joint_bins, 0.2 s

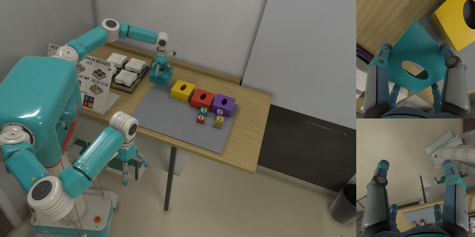R joints 89 69 -60 108 -72 103 143, 417 -260 1136, 0 0 -100, -15 99 0, 126, tips 0 -73 124, 73 0 123, 0 73 123, -72 0 123. L joints 67 81 -76 64 -78 79 -19, 477 597 952, 0 0 -100, 96 -27 0, 115, tips 0 69 124, 67 0 125, 0 -59 124, -64 0 126. Torso joints 466. Base. Camera 554 -893 2023, 3 71 -70, 99 5 9

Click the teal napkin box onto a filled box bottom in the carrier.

128 128 128 128 128 128 128 254 128 128 128 128 128 128 128 128 128 128 128 128 118 152 130 149 134 123 124 202 128 128 128 128 127 128 128 128 128 126 127 128 128 128 128 128
